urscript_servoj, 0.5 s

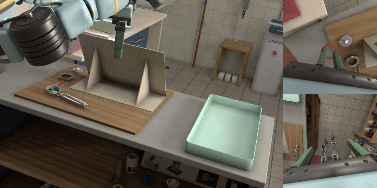R joints 120 23 -74 78 -77 115 -120, 479 -129 447, 0 0 -100, 0 -100 0, 110. L joints 69 99 -87 63 109 -66 -5, 207 791 104, 1 0 -100, 57 -82 1, 22. Torso joints 499. Base. Camera 488 -1121 754, 6 91 -40, 99 -1 13
servoj([2.0966, 0.3992, -1.2930, 1.3633, -1.3477, 2.0101, -2.0870]) # right
rq_move(0) # right
servoj([1.2104, 1.7219, -1.5104, 1.0924, 1.9062, -1.1593, -0.0941]) # left
rq_move(204) # left
set_torso([0.499])
set_base([0.000, 0.000, 0.0000])

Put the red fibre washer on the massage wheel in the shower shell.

servoj([2.0951, 0.3961, -1.2948, 1.3528, -1.3512, 2.0090, -2.0952]) # right
servoj([1.2107, 1.7154, -1.5065, 1.0874, 1.9003, -1.1645, -0.0905]) # left
rq_move(196) # left
set_base([-0.041, 0.005, 0.0405])
